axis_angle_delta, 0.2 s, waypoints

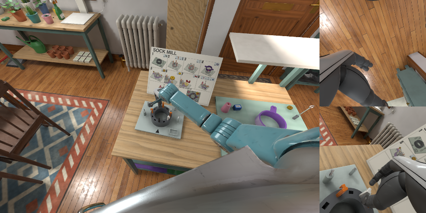R 553 -191 873, 2 3 -100, 100 -8 2, 16, tips 15 25 125, 15 68 125, 7 43 73. L -258 381 718, -95 20 -25, -27 -9 96, 96, tips 15 12 123, 21 -106 124, 4 -106 125. Base. Head -21 54. Camera 96 -26 1504, 55 -21 -81, -36 -93 0

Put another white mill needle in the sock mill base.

right position: -0.1 -0.1 2.3; gripper: 1.6; thumb: 0.0 0.0 0.0; index: 0.0 0.0 0.0; middle: -0.1 0.1 0.1
